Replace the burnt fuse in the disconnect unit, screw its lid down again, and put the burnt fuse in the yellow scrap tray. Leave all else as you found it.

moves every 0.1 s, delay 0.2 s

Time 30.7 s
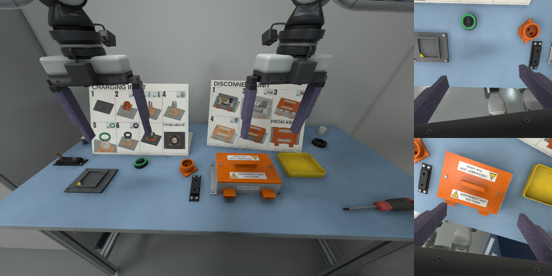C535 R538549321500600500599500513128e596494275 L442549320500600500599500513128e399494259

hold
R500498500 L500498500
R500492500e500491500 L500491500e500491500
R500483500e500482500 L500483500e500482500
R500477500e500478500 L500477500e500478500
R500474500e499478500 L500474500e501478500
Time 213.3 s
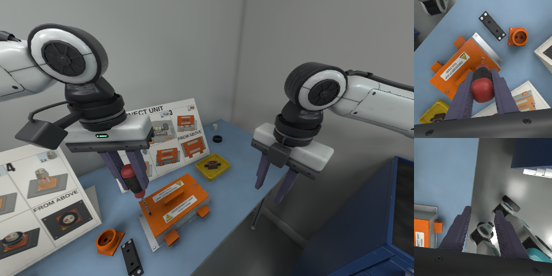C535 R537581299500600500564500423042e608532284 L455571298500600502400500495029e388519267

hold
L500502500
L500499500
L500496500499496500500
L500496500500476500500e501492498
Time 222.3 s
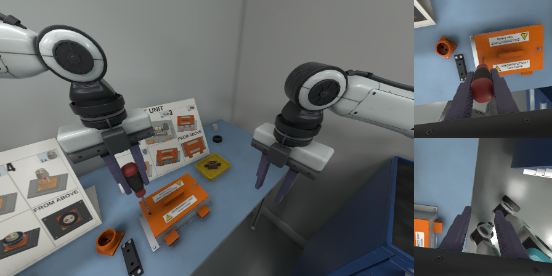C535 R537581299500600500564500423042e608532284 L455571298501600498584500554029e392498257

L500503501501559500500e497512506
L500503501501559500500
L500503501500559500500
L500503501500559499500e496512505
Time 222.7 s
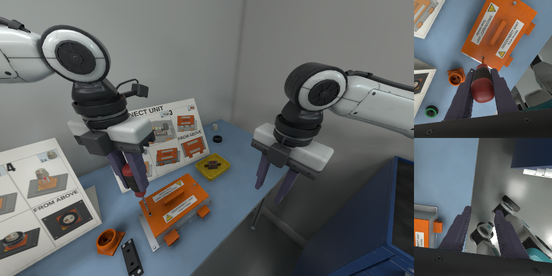C535 R537581299500600500564500423042e608532284 L455571298499600498595500468029e391504261

L500503501500559499500
L500503500501559499500
L500503500500559499500e496512503
L500503500500558500500
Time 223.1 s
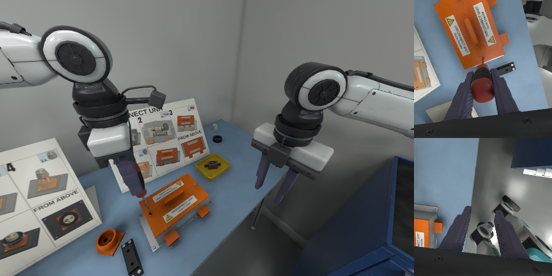C535 R537581299500600500564500423042e608532284 L455571298498600499534500406029e390509263

L501503500500558500500
L500503500500559500500e497512503
L500503500499559499500
L500503500499559499500e497512503
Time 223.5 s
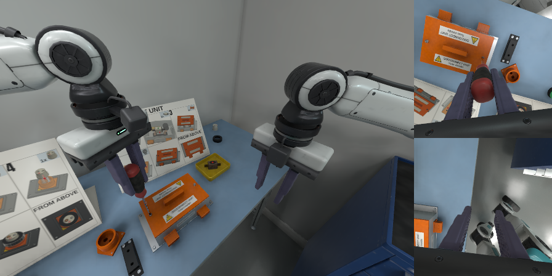C535 R537581299500600500564500423042e608532284 L455571298498600501448500414029e389514265

L500502500500555500500
L500499500500534500500
L500496500499508500500
L500496500499478500500
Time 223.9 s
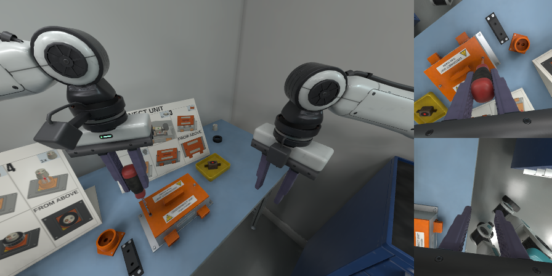C535 R537581299500600500564500423042e608532284 L455572298499600502401500484029e388518266

L500498500500454500500e501489496
L500499500501444500500
L500499500501442500500
L500500500500442500500e502488496
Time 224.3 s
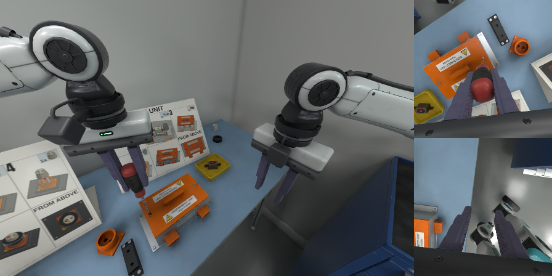C535 R537581299500600500564500423042e608532284 L455570298499600501409500459029e389516266

L499500500499442500500
L500500500500442500500e502488495
L500500499500442500500
L500499499500442500500
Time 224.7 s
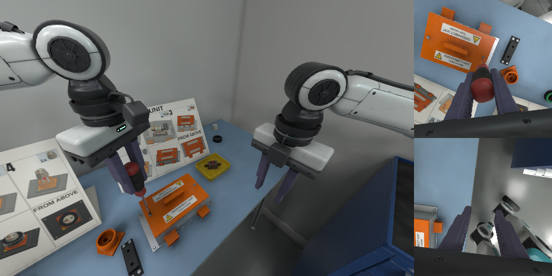C535 R537581299500600500564500423042e608532284 L455570298498600500475500403029e389512264

L500500500500442500500e502488494
L501500500500442500500
L501499500500442500500e502487493
L500499500500442500500
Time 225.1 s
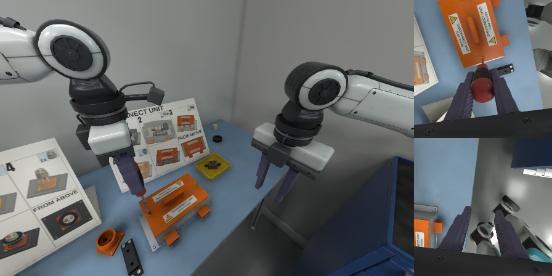C535 R537581299500600500564500423042e608532284 L455570298498600499560500420029e391506262

L500500500500442499500e502487492
L500500500500442499500
L500499500500442500500
L501500500500442500500e506485492
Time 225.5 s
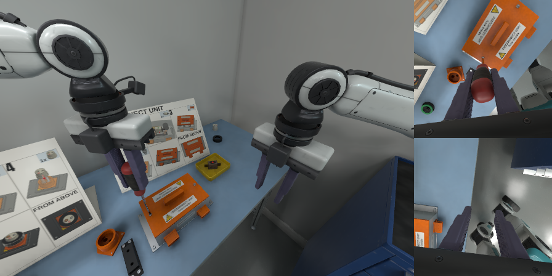C535 R537581299500600500564500423042e608532284 L455570298500600498600500496029e392501259

L501500500500442500500
L500499500500442500500
L500500500500442500500e508484490
L500500500500442500500
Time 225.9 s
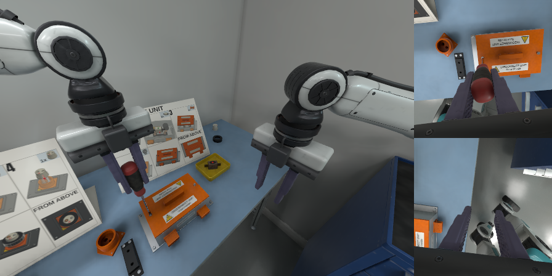C535 R537581299500600500564500423042e608532284 L455570298501600499565500576029e394495255

L500500500500446500500
L500503500500467500500e507490494
L500506500500493500500
L500504500500522500500
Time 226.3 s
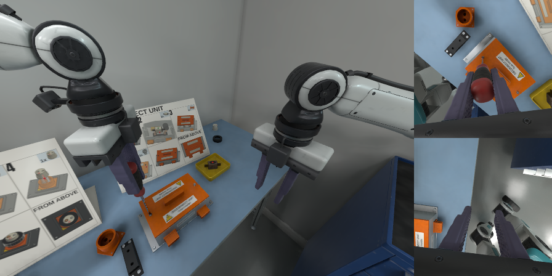C535 R537581299500600500564500423042e608532284 L455570298501600500484500599029e397488251

L499503500500544500500
L499503500500554500500e490516509
L499503500500555500500
L499503501500555500500
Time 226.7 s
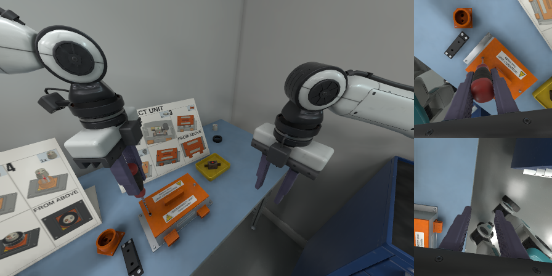C535 R537581299500600500564500423042e608532284 L455571298501600500509500600029e396491253

L499503501500556500500e494515509
L499503501500556500500
L499503501501556500500
L499503501501556500500e496513507
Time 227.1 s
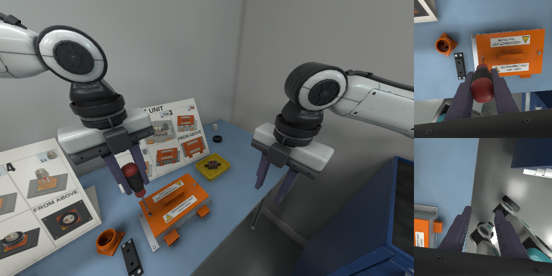C535 R537581299500600500564500423042e608532284 L455571298501600498580500560029e393497257

L499503501500556500500
L500503501500556500500e497512506
L500503501501556500500
L500503501501556500500
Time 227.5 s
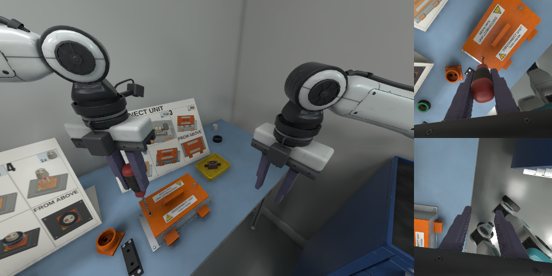C535 R537581299500600500564500423042e608532284 L455571298499600498598500480029e391503260

L500503501500556499500e496512505
L500503501500555499500
L500503501500555499500
L500503501500556499500e497512504
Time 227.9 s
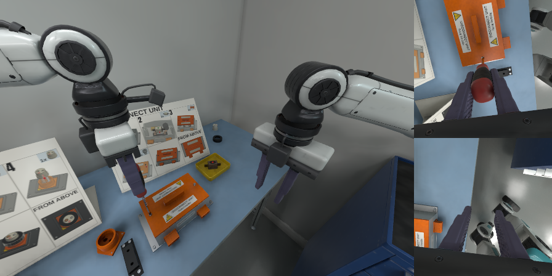C535 R537581299500600500564500423042e608532284 L455571298498600499550500413029e391507263

L500503501500556499500
L500503500500556499500
L500503500500556499500e496511502
L500503500500556499500
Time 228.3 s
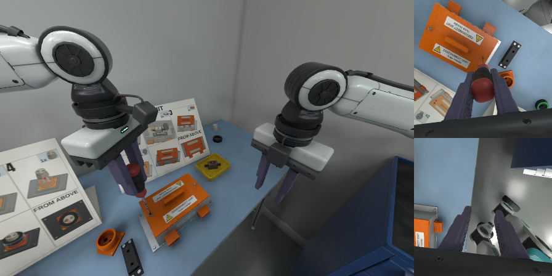C535 R537581299500600500564500423042e608532284 L455571298498600500469500405029e389512265

L500503500500552500500
L500503500499532500500
L500503500499512500500
hold
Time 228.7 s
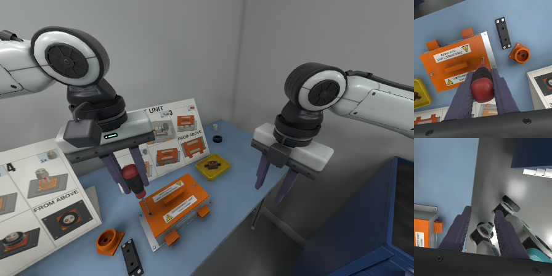C535 R537581299500600500564500423042e608532284 L455572298499600502409500458029e388517266

hold
L500503500500524499500e499504500
L500503500499544500500
L500503500499532500500
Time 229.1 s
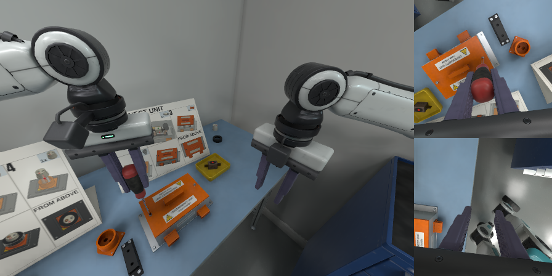C535 R537581299500600500564500423042e608532284 L455572298499600502406500467029e388517266

L500503499500512500500
L499503499
hold
hold
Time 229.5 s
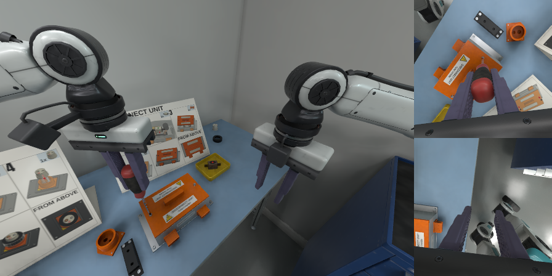C535 R537581299500600500564500423042e608532284 L455571298500600502400499507029e388519267

L500499500499502500500
L500496501499498500500
L500496500500477500500e501492498
L500496500500454500500e501488496
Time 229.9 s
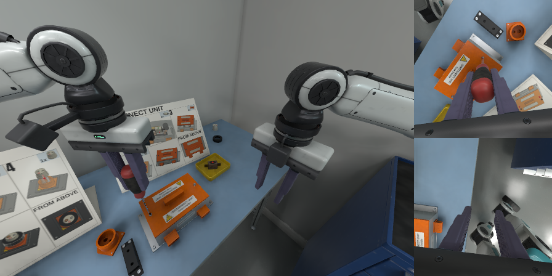C535 R537581299500600500564500423042e608532284 L455571298500600502400500508029e388519266

L499499499500444500500e501489496
L499500500500442500500
L500500500500442500500e501489496
L500499500500442500500
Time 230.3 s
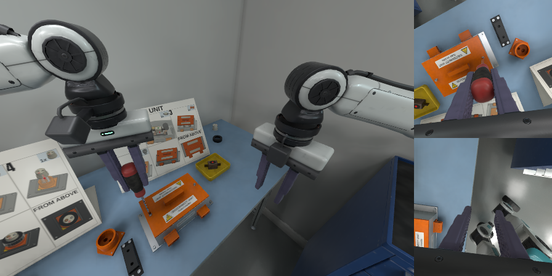C535 R537581299500600500564500423042e608532284 L455570298499600502412500452029e389515265

L500499500500442500500e502489496
L500501500500447500500
L500504500500467500500
L500507500500491500500
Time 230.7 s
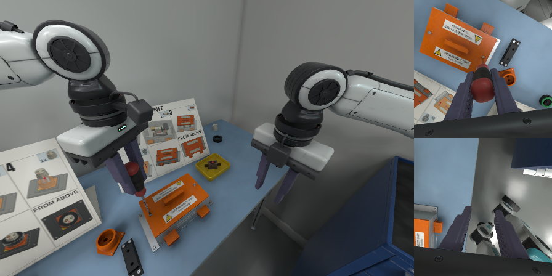C535 R537581299500600500564500423042e608532284 L455570298498600500483500402029e390511264

L500505500500511500500
L500504500500524500500e498503500
L500504500500530500500
L500504500500531499500
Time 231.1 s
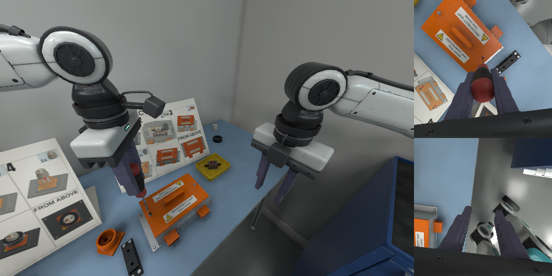C535 R537581299500600500564500423042e608532284 L455571298498600500504500400029e390510264

L500504501500532499500
L500504500500532500500
L501504500500532500500e498506501
L500504500500533500500e498505501
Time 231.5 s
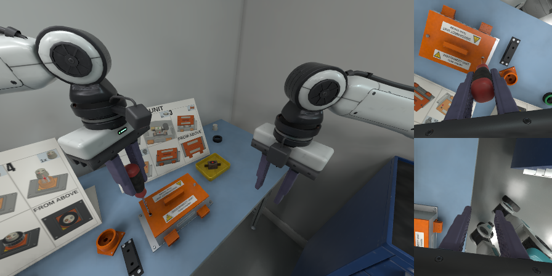C535 R537581299500600500564500423042e608532284 L455571298498600501461500408029e389513265

L500504500500533499500e497507501
L500504500499533499500e497508501
L500504500499533500500
L501504500500533500500
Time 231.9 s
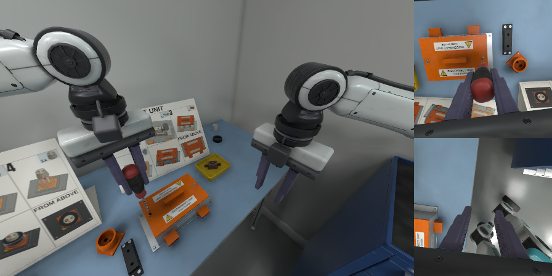C535 R537581299500600500564500423042e608532284 L455572298498600502425500434029e389515265

L500504499500534500500
L500504500500532500500
L500504500500522500500
hold
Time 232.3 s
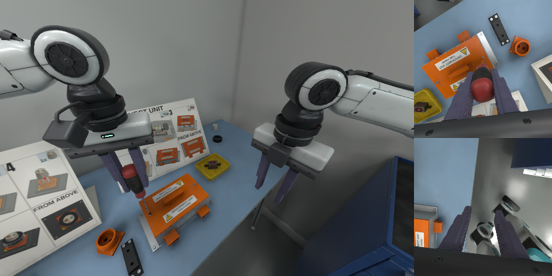C535 R537581299500600500564500423042e608532284 L455571298499600502404500473029e388517266

hold
L500503500500501500500
L500501500500498500500
L500495500500498500500e500494498
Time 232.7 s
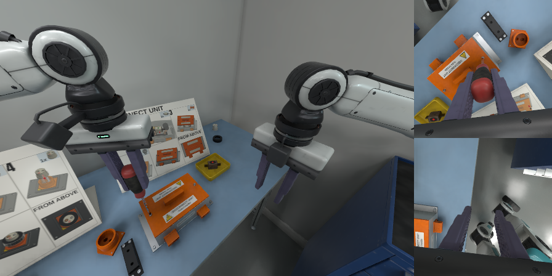C535 R537581299500600500564500423042e608532284 L455571298500600502401500487029e388518266

L500489500500497500500
L501481501500487500500
L503480502500474499500
L506485505500462499500e509485500
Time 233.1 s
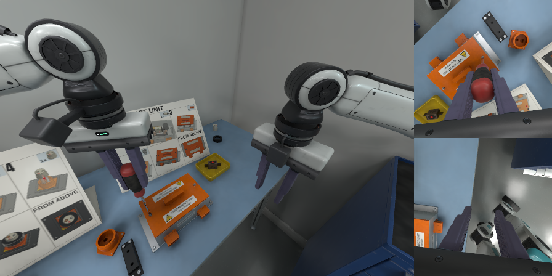C535 R537581299500600500564500423042e608532284 L455569298500600502401500483029e389516266

L509491508500455499500e512484501
L512496510500452499500e513486503
L513499511500451499500e514488504
L513500510500451499500e514489504
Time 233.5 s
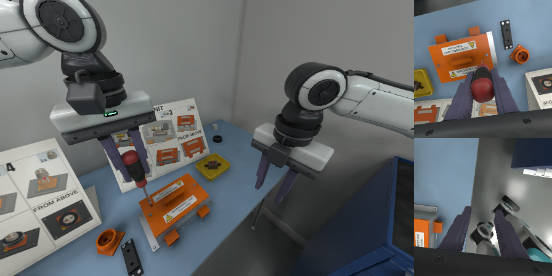C535 R537581299500600500564500423042e608532284 L458563300500600502424501435029e392510266

L512500510501451499500e514489503
L512500511501451499500e514488503
L513500511500452499500e515488503
L513500510500452499500e516489503
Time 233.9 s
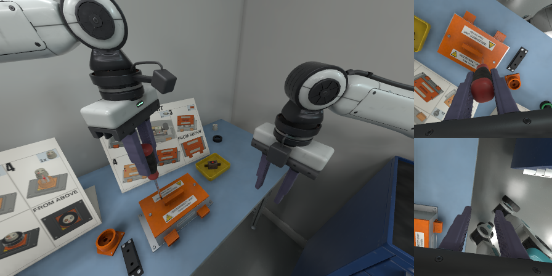C535 R537581299500600500564500423042e608532284 L463562305500600502489502401029e399505267

L513500510500451499500e516490502
L512499510500451499500e517490502
L512499511501451499500e517489501
L513500511501451499500e518490501
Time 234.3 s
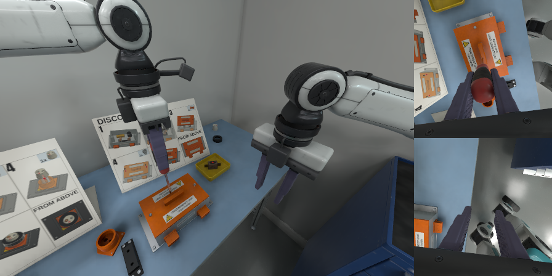C535 R537581299500600500564500423042e608532284 L469563310499600501560501420029e406500269

L513500511501451499500e519490501
L512500510500452499500e519491500
L512499510500452498500e519491500
L513500511501451499500e520492500
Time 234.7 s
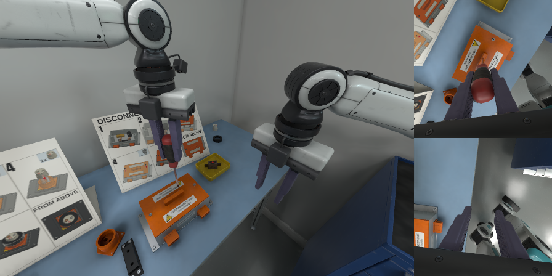C535 R537581299500600500564500423042e608532284 L475563314499600502599501483029e414495269

L513500511501451499500e521492500
L513500510500451499500e521494500
L512499510500451499500e521495500
L512500510501451499500e517499502
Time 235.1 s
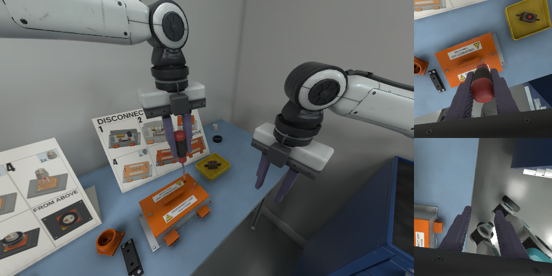C535 R537581299500600500564500423042e608532284 L480563319499600502583500555029e424492269

L511502509501451499500e513502503
L506505506500452498500e510500501
L503507502500453498500e506496497
L501507500500461498500e504496497
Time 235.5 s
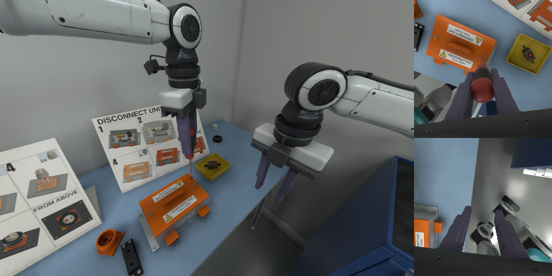C535 R537581299500600500564500423042e608532284 L485563323499600502523499597029e432491270

L500506499499472498500e503497498
L500503500499485499500
L500501500500495500500
hold
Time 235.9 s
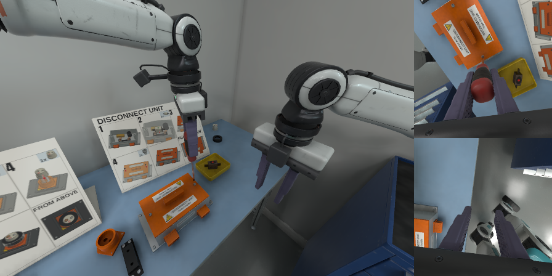C535 R537581299500600500564500423042e608532284 L486566324502600501465500593029e434490269

hold
L500503501
L500507501
L500508500
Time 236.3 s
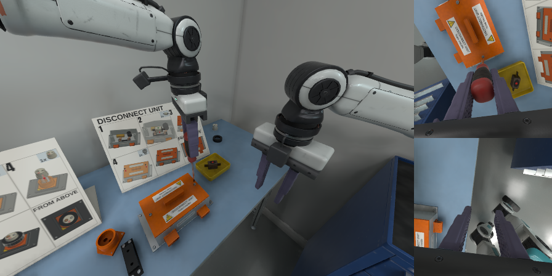C535 R537581299500600500564500423042e608532284 L486566324502600501460500592029e434490269

L500506500
L499506500
L499506500
L500504500
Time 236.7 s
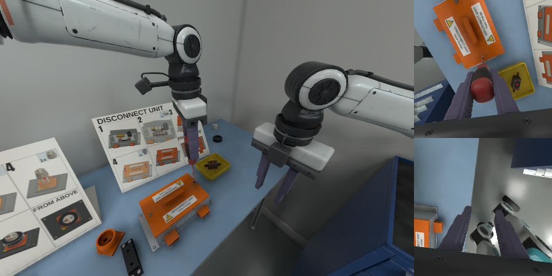C535 R537581299500600500564500423042e608532284 L486569324502600501460500592029e434491270

hold
hold
hold
L500503500500525500500
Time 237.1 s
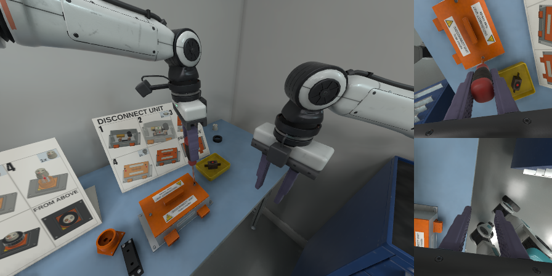C535 R537581299500600500564500423042e608532284 L486570324502600501460500592029e434491270

L500504500500549500500e492511509
L499503501500557500500e492512509
L499503501500559500500
L499503501500559500500e493514509
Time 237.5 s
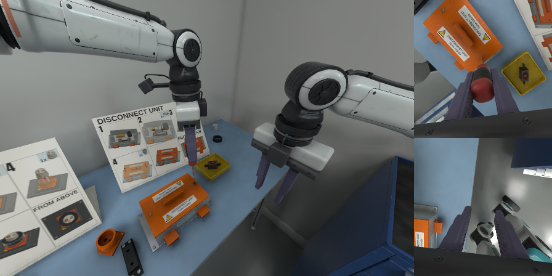C535 R537581299500600500564500423042e608532284 L486570324502600500496500600029e432493272

L499503501500558500500
L499503501500558500500e496512507
L499503501500559500500
L500503501501559500500
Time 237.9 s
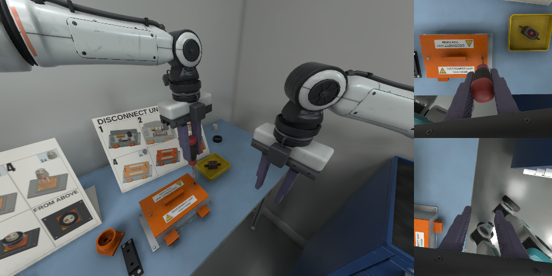C535 R537581299500600500564500423042e608532284 L486570324501600498575500566029e429499276

L500503501501559500500e497510505
L500503501501559500500
L500503501501559500500e497509504
L500503501500559500500
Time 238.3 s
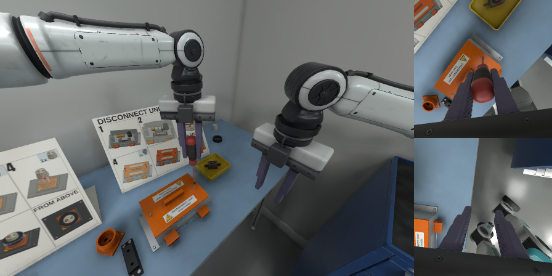C535 R537581299500600500564500423042e608532284 L486570324500600498598500482029e428504278

L500503501500558500500e497509504
L500503501500558500500
L500503501500559499500e495509503
L500503501500559499500
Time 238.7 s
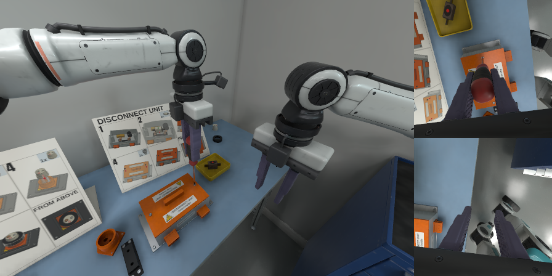C535 R537581299500600500564500423042e608532284 L486571324498600499548500412029e427508280

L500503500500559499500e494508502
L500503500500559500500
L500503500500559500500
L500503500500559500500e495508502
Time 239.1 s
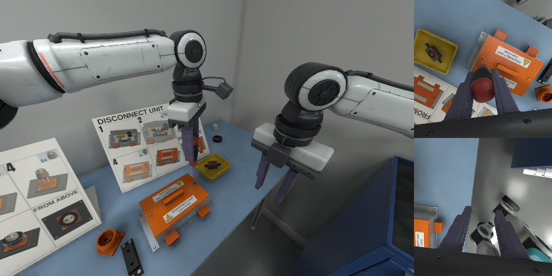C535 R537581299500600500564500423042e608532284 L486571324498600501461500408029e426511282

L500503500500555500500
L500503500500534500500
hold
hold
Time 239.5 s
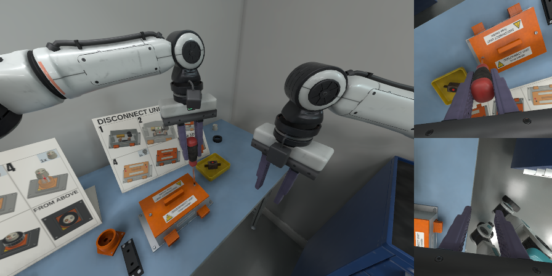C535 R537581299500600500564500423042e608532284 L486571324499600502404500471029e424515283

hold
L500499501
L500496501500496500500
L500496500500476500500e502493498
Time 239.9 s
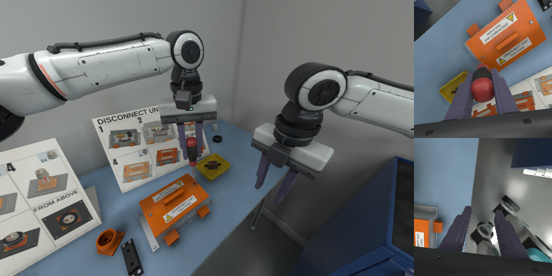C535 R537581299500600500564500423042e608532284 L486571324499600502402500481029e424515283

L500498500500454500500e502491497
L500499500500444500500
L500500499500442500500e503493497
L500499500500442500500
